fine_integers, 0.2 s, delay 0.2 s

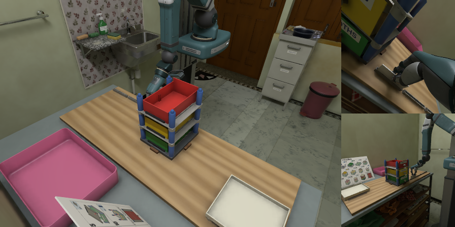R 65 -414 903, -2 -9 -100, 0 -100 9, 0, tips 15 39 124, 25 51 126, 6 52 125. Base. Camera 614 -991 1486, -48 62 -63, 78 62 2
6523,-41412,90252,30558,-30,-262,0,1540,3899,12416,2471,5142,12599,638,5217,12466,0,0,0

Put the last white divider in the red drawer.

6551,-41575,95282,30561,-17,-269,0,1744,5592,11765,2150,4188,12215,590,4656,12206,-7,0,-4
